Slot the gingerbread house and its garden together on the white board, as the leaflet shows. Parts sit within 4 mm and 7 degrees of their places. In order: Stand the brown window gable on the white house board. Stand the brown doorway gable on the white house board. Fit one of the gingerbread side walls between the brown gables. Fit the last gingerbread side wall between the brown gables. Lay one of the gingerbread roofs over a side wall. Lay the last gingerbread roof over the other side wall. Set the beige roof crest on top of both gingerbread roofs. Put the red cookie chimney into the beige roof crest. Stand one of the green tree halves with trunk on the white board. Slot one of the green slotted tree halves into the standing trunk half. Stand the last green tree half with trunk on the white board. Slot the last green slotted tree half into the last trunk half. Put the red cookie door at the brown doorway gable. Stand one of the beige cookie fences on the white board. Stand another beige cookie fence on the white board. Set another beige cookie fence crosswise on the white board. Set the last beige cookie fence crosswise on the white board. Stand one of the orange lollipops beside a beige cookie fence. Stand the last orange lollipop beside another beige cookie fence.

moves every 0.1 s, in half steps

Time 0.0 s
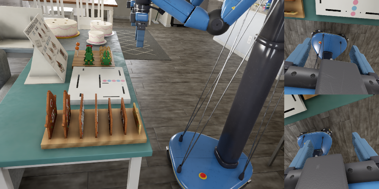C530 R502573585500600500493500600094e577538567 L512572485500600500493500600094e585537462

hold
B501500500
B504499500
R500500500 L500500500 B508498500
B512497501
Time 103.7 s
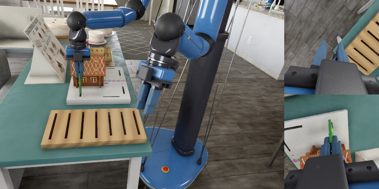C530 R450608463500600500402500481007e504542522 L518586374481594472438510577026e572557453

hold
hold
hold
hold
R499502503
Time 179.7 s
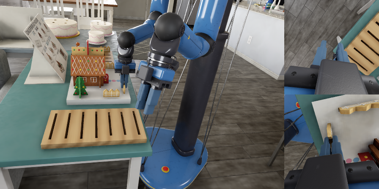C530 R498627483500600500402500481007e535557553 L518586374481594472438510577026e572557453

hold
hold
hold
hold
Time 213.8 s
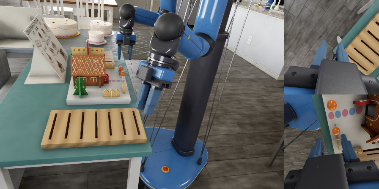C530 R496602516499600500402499481044e551556573 L518586374481594472438510577026e572557453

R515458500
R507482502
hold
hold
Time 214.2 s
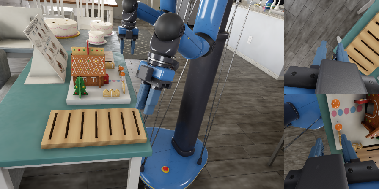C530 R498596516500600500402500481044e551556573 L518586374481594472438510577026e572557453

hold
hold
hold
hold
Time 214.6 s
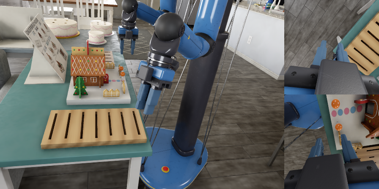C530 R498596516500600500402500481044e551556573 L518586374481594472438510577026e572557453

hold
hold
hold
hold
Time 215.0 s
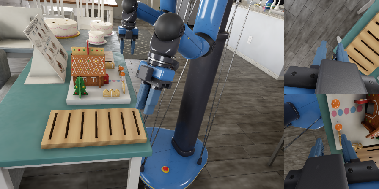C530 R498596516500600500402500481044e551556573 L518586374481594472438510577026e572557453

done
